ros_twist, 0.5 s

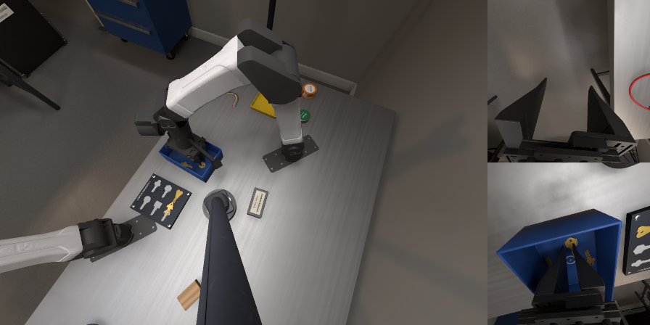R 166 -5 20, -4 8 -100, -52 85 9, 15. L 69 629 107, 5 -3 -100, -98 -18 -5, 75. Camera -110 -25 619, 32 -16 -93, -45 -89 0

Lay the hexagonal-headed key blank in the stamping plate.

right_twist: {linear: {x: 0.025, y: 0.031, z: 0.016}, angular: {x: 0.01, y: -0.30, z: 0.12}}
right_gripper: {position: 0.015}
left_twist: {linear: {x: 0.000, y: 0.000, z: 0.000}, angular: {x: 0.00, y: 0.00, z: 0.00}}
left_gripper: {position: 0.075}
